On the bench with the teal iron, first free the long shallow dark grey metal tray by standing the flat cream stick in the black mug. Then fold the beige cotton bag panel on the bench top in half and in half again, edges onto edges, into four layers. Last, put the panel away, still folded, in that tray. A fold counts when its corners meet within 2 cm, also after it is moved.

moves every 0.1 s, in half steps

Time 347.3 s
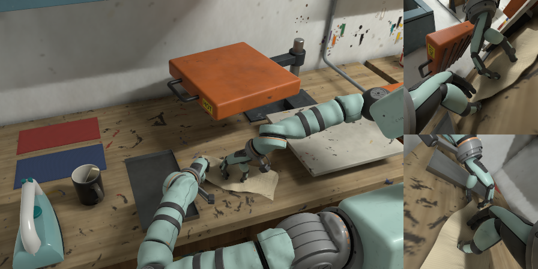C538 R523704461500600500406499534037t513515604i518564605m503563605e616639463 L499702463514587548475550417020t513477604i518444605m503445605e475672351

Rt500501500
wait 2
L504498502
L503496505
L503496505
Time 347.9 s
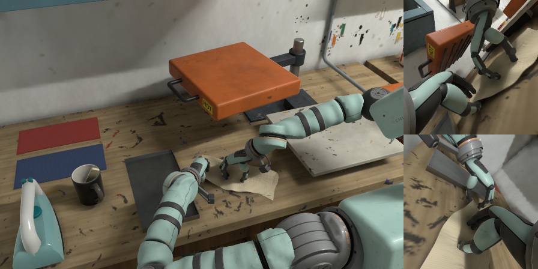C538 R523704461500600500406499534036t513515604i518564605m503563605e616639463 L499702464514587548475550417020t513477604i518444605m503445605e475672352

L502498503
Rt501501501 L502496503
L502496503
Ri499500500
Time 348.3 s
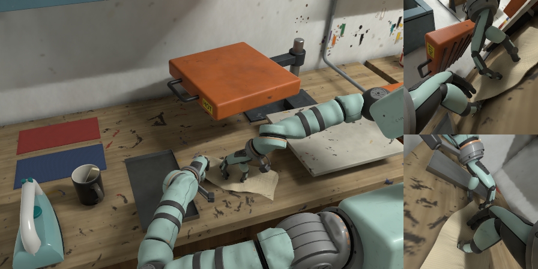C538 R523704461500600500406499534036t513515605i518564605m503564605e616639463 L499702465514587548475550417020t513477604i518444605m503445605e475672353

Rm500501499
hold
Ri501500500
Rm500500501
Rt500500499 Lt500498500i500503500m500502500
Lt500496500i500505500m500504500
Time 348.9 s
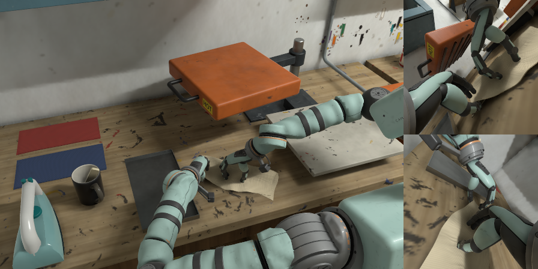C538 R523704461500600500406500534037t513515605i518564605m503564605e616639463 L499702465514587548475550417019t513476604i518445605m503445605e475672353

Li500505500m500504500
Lt500496500i500505500m500505500
Rm500499500 L503496498t500496500i500505500m500505500
Rt500501500 Li500505500m500505500
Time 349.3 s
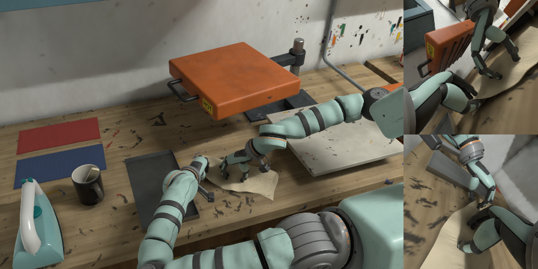C538 R523704461500600500406499534037t513515604i518564605m503564605e616639463 L499702465514587548475550417008t513472604i518451606m503451605e475672353

Lt500496500i500506500m500505500
Lt500496500i500506500m500505500
Lt500496500i500506499m500505500
Lt500496500i500506498m500505500
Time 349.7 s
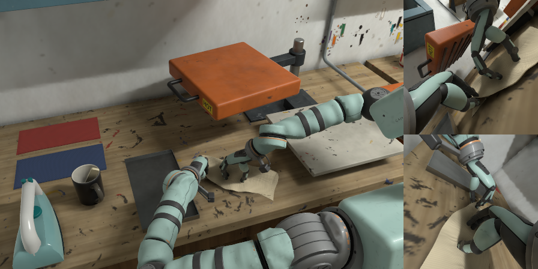C538 R523704461500600501406499534037t513515604i518564605m503564605e616639463 L499702465514587548475550417000t513469605i518456606m503456605e475672353

Rm500499499 Lt500495500m500505500
Lt500493500m500505500
Rt500501501 Lt500494498m500502499
Ri499500501 Lt501488496i499508497m501504498
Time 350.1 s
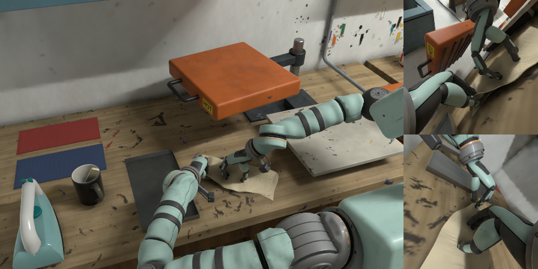C538 R523704461500600500406499534036t513515605i518564605m503563605e616639463 L499702465514587548475550417000t513468606i519457606m503459606e475672353

Rm500501501 Lt501487495i498509496m501505497
L502498496
L501500494
Ri500500499
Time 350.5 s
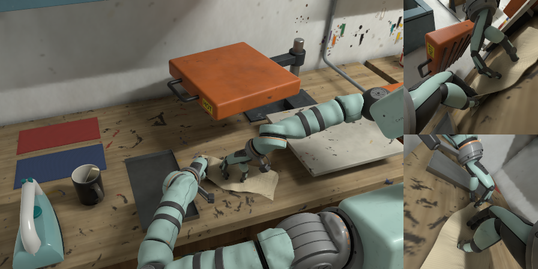C538 R523704461500600500406499534036t512515605i517563606m503564605e616639463 L499703464514587548475550417000t512468605i517458605m504459606e475672352

L501498494
Rt501501499
L501500497
Rt501500499
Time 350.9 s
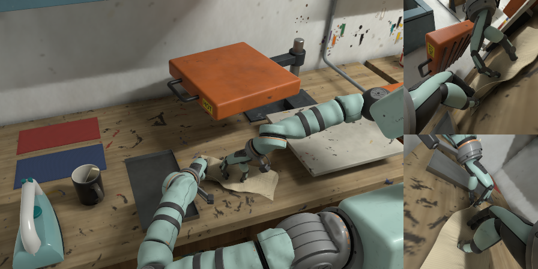C538 R523704461500600500406500534036t513515604i517563605m503564605e616639463 L499703464514587548475550417000t512468605i517458605m504459606e475672352

hold
hold
Ri501500500
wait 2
Rt500500501
L504490500
Ri500501501 L506480501
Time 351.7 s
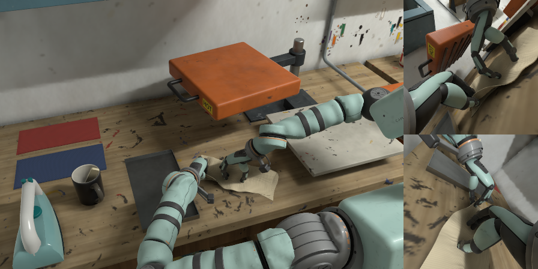C538 R523704461500600500406499534036t513515605i518563605m503564605e616639463 L499702464514587548475550417000t512468605i517458605m504460606e475672352

Rm500499499 L507474503
L508472502
L508478502
Ri500500499m500501501 L506488501
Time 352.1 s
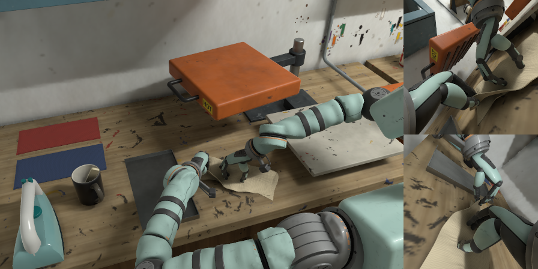C538 R523704461499600500406499534036t513515605i518564606m503563604e616639463 L500697464514587548475550417000t512468605i517458605m504460606e474670353

Rm500501501
hold
Ri499500500
Rt500500499
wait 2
L502496499
R504490500
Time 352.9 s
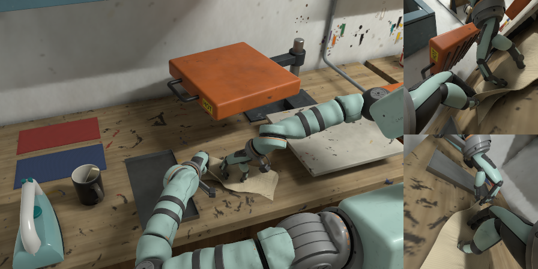C538 R523704461499600500406499534037t513515604i517564605m503564605e616639463 L500697464514587548475550417000t512468605i517458605m504460606e474669353

R504474500
R511460495501504502500
R527456490500510504500
R542460484501516506500t500500501e533472515 L504490500
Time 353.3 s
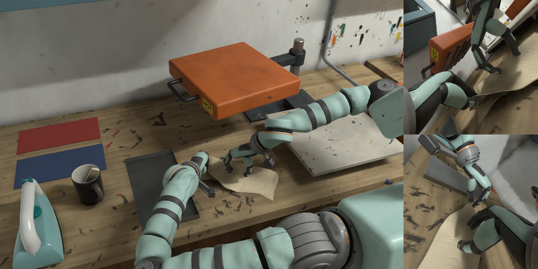C538 R525697460498600501407498537036t513515604i517564605m503564605e619633464 L500697465514587548475550417000t512468605i517458605m504460606e474669353

R554470481504522507500 L504480502
R557478482505524509500i501500500 L502474503
R557484482505524509500 L503472505
R551488483504524507500 L503470505
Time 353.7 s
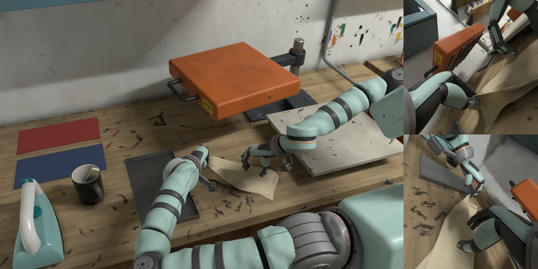C538 R538692456491599506417489555036t513515605i518564605m503564605e627627467 L500692466514587548475550417000t512468605i517458605m504460606e474667354

R543496486504522507500 L502472503
R538502489506522506500 L502478503
R537504491506520506500 L501486502
R534506491506518506500 L502494499
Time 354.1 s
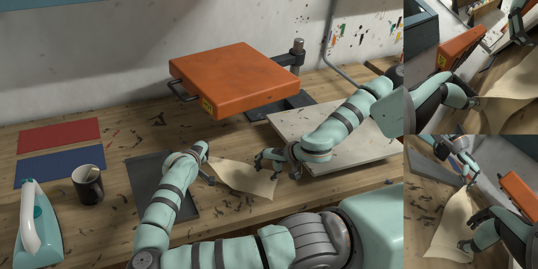C538 R546693454487598512428482567036t513515605i518564605m503564605e629624467 L500689467514587548475550417000t512468605i517458605m504460606e473665355

R530506491505516504500
R522502494504512502500
R511498495
hold
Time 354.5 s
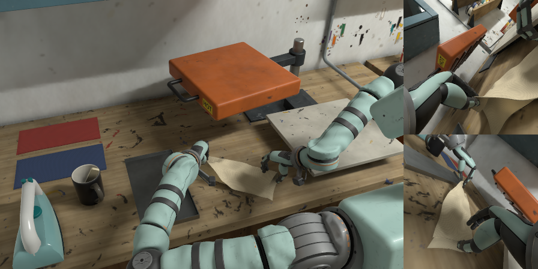C538 R549694453486598515433479571036t513515605i518564605m503564605e628622466 L500689467514587548475550417000t512468605i517458605m504460606e473665355

hold
L497512495
L492528491
L492532491
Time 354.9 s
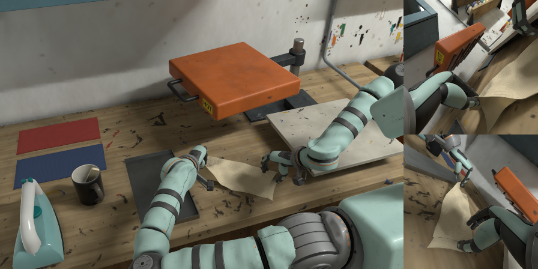C538 R549694453486598515433480571036t513515605i518564605m503564605e628622466 L498693466514587548475550417000t512468605i517458605m504460606e473666354

L492530491
L496528490
L499524491
L501520490
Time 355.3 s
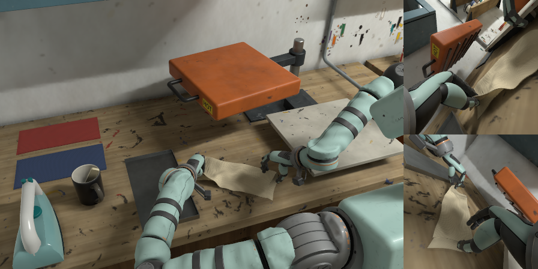C538 R549694453486598515433480571036t513515605i518564605m503564605e628622466 L497700464514587548475550417000t512468605i517458605m504460606e474670352

L502516492
L501508494
hold
hold
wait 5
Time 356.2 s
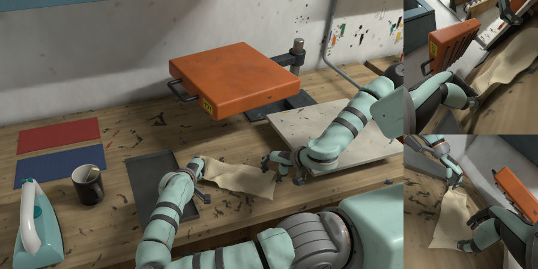C538 R549694453486598515433480571036t513515605i518564605m503564605e628622466 L497702463514587548475550417000t512468605i517458605m504460606e475671351

R488506496500498500500 L502498499
R470514493500494500500 L500502500
R461516491498490501500 L500504500
R461518491497490499500 L502504499
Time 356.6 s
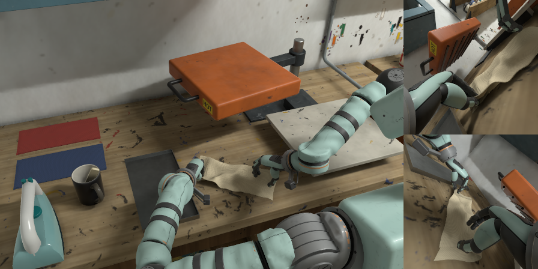C538 R542697452486598513429481568036t513515605i518564605m503564605e624626465 L496703463514587548475550417000t512468605i517458605m504460606e475672351

R472522493499492498500
R483522496
R494518499
R500514500
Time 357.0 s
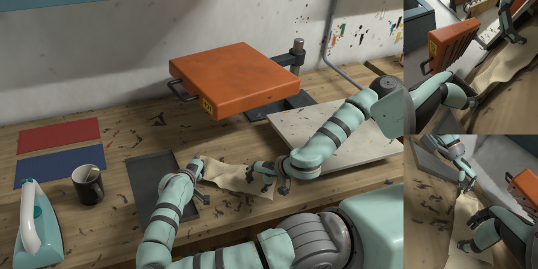C538 R539702452486598513427481566036t513515605i518564605m503564605e620630464 L496703463514587548475550417000t512468605i517458605m504459606e475672351

R502506499
hold
hold
R507498496
R513498494t501499499
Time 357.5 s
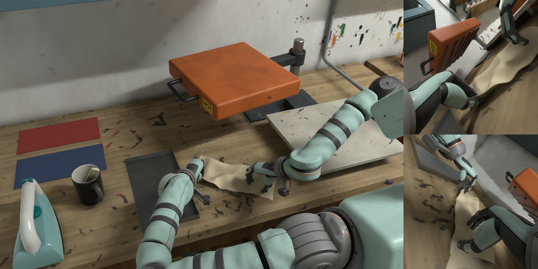C538 R539703451486598513427481566036t512516605i518564605m503564605e620631464 L496703463514587548475550417000t512468605i517458605m504459606e475672351

R515498493
R514498492
R514498492t500498500
R515498493500498500500
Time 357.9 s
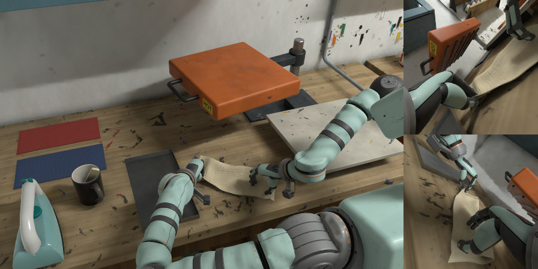C538 R541703450486598513427481566036t513516604i518564605m503564605e621630465 L496703463514587548475550417000t512468605i517458605m504459606e475672351

R510496496
Rt499498501
R502498499 L502500499
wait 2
L504496500i500508497
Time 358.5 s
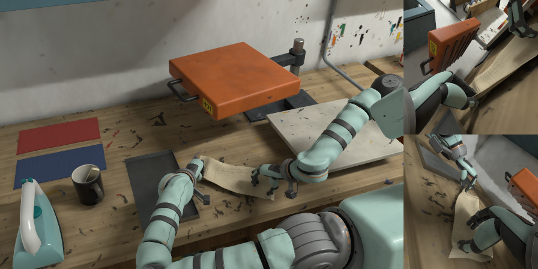C538 R543703449486598512427481565036t513515605i518564605m503564605e622630465 L496703463514587548475550417000t512468605i517458605m504459606e475672351

L503492501t501493498i500503499m500500499
L503492501t500502499i500494501m500491500
R503498498 L504492502t500508499i500485501m500487500
L505492504t500509499i500485500m500486499
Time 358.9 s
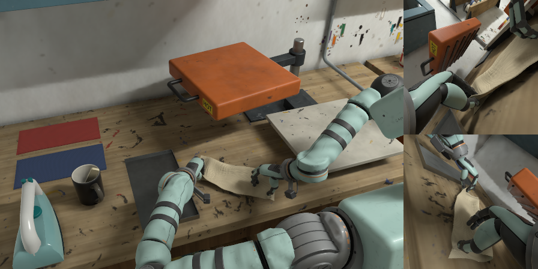C538 R543703449486598512427482565036t513515605i518564605m503564605e622630465 L497702464514587548475550417005t512470605i518453606m504453606e475671352

Rt500498500 L506494506i500491499m500492499
L505494504i500498499m500496500
L504494502
L502494496
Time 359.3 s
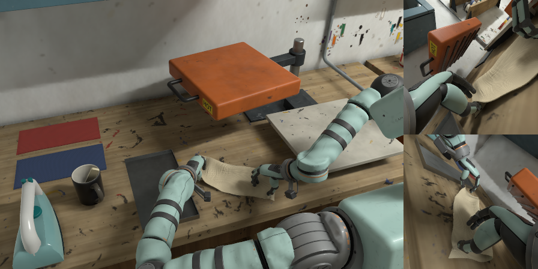C538 R543703449486598512427481565036t513515605i518564605m503564605e622630465 L497702465514587548475550417020t512477604i518444605m504444605e475671353

L501496490
L501496486
L500494484
L498490482498500501500
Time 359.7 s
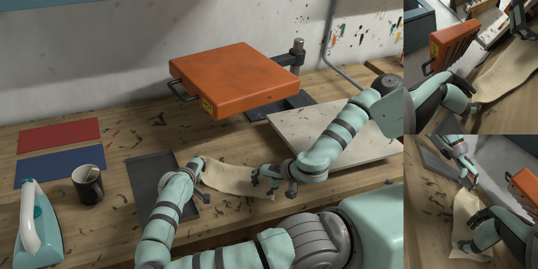C538 R543703449486598512426481565036t513515605i518564605m503564605e622630465 L496701462514587548475550417020t512477604i518444605m504444605e475670350

L500484484496500500500
L504482491489500502500
L507480496484500505500
L508480498483500506500
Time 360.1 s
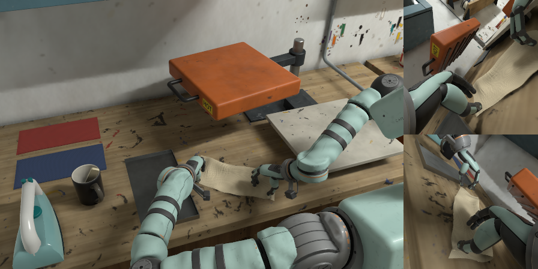C538 R543703449486598512426481565036t513515605i518564605m503564605e622630465 L496699460513590542475544414020t512477604i518444605m504444605e473663350

L508480498484500505500
L508480498484500505500
L506480499483500506500
L506480499484500505500
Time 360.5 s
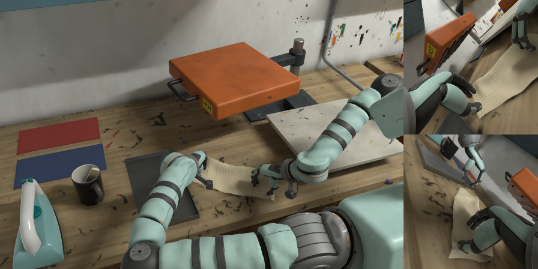C538 R543703449486598512427481565036t513515605i518564605m503564605e622630465 L497695460509595529473530409020t512477604i518444605m504444605e472657354

L506482499488500503500
L505488497492500502500
hold
Rt499498500 L502496499
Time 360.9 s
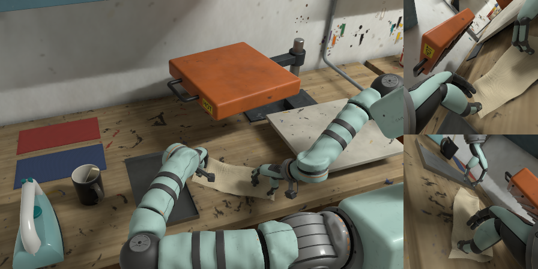C538 R543703449486598512426481565037t513515604i518564605m503564605e622630465 L498693459507597523472524407020t512477604i518444605m504444605e471654356

hold
hold
R503490501
R503480501
R496472505499496498500t501500500
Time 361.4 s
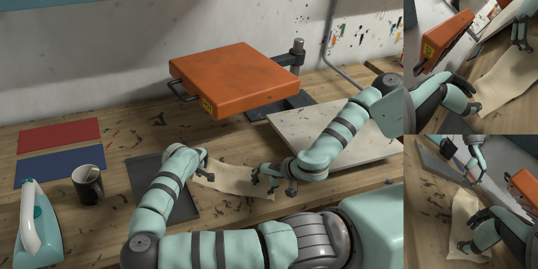C538 R543701449486598512427481565038t512513604i518564605m503564605e622628465 L498693459507597523472524407020t512477604i518444605m504444605e471654356

R489468509496492498500t501501500
R487468513495492496500e514500508
R489474513497492495500t500501500e510500505
R495484508t500501500
